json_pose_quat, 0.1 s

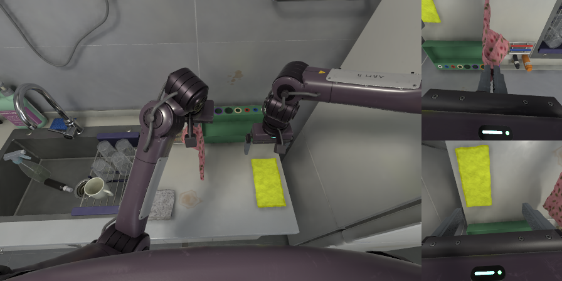R 474 -202 228, 0 0 -100, 0 100 0, 110. L 506 28 348, 37 1 -93, 7 100 4, 4. Base. Camera 128 -5 811, 56 -3 -83, -5 -100 0
{"right": {"position": [0.474, -0.202, 0.228], "rotation": [0.001, 0.000, -1.000, -0.001], "gripper": 0.110}, "left": {"position": [0.506, 0.028, 0.348], "rotation": [0.188, 0.039, 0.981, 0.011], "gripper": 0.004}, "base": [0.000, 0.000, 0.000]}

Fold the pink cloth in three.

{"left": {"position": [0.507, 0.029, 0.348], "rotation": [0.196, 0.048, 0.979, 0.009], "gripper": 0.006}}
